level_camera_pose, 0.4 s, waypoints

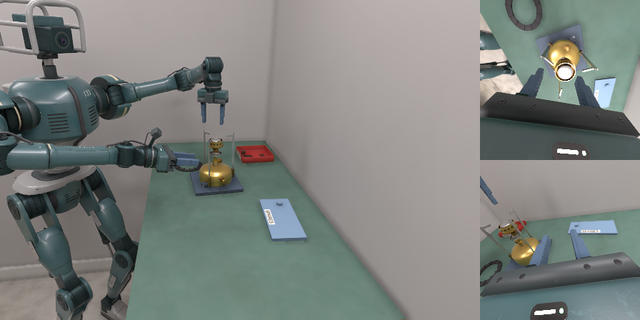R -138 388 922, 89 20 40, 41 0 -91, 40. L -95 326 1179, 0 100 0, 96 0 -26, 62. Base. Camera 590, 1 38 92, 100 -4 0
R465597481589520540541500409040 L476582545500600500596500474062 B500500500

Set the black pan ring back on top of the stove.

L465603565500600500597500474040
